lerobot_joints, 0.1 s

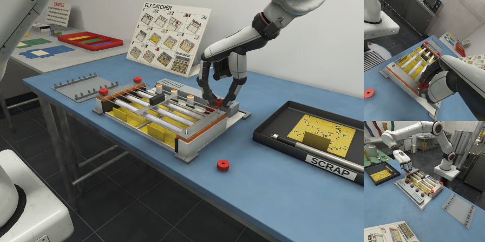R joints 27 37 70 -12 120 -170, 593 -165 102, -1 1 -100, -17 98 1, 17, tips 21 47 176, 34 83 177, 9 86 178, -15 61 79, -31 60 72. Torso joints 416. Base. Camera 77 -471 380, 66 55 -50, 65 -76 1
{"j1.pos": 27.0, "j2.pos": 37.1, "j3.pos": 69.9, "j4.pos": -11.8, "j5.pos": 119.8, "j6.pos": -170.3, "grip.pos": 12, "thumb_x.pos": 21.2, "thumb_y.pos": 46.6, "thumb_z.pos": 176.4, "index_x.pos": 33.6, "index_y.pos": 83.0, "index_z.pos": 177.3, "middle_x.pos": 9.1, "middle_y.pos": 86.5, "middle_z.pos": 178.5, "ring_x.pos": -14.6, "ring_y.pos": 61.0, "ring_z.pos": 79.0, "little_x.pos": -31.3, "little_y.pos": 59.8, "little_z.pos": 71.8, "t1.pos": 416.3, "forward.pos": 0.0, "left.pos": 0.0, "turn_left.pos": 0.0}

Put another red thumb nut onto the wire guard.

{"j1.pos": 27.0, "j2.pos": 37.2, "j3.pos": 70.2, "j4.pos": -11.2, "j5.pos": 119.0, "j6.pos": -170.3, "grip.pos": 2, "thumb_x.pos": 21.4, "thumb_y.pos": 64.1, "thumb_z.pos": 171.3, "index_x.pos": 32.4, "index_y.pos": 77.1, "index_z.pos": 175.4, "middle_x.pos": 8.2, "middle_y.pos": 75.4, "middle_z.pos": 174.3, "ring_x.pos": -15.0, "ring_y.pos": 61.5, "ring_z.pos": 78.6, "little_x.pos": -30.7, "little_y.pos": 59.7, "little_z.pos": 71.7, "t1.pos": 416.3, "forward.pos": 0.0, "left.pos": 0.1, "turn_left.pos": 0.0}
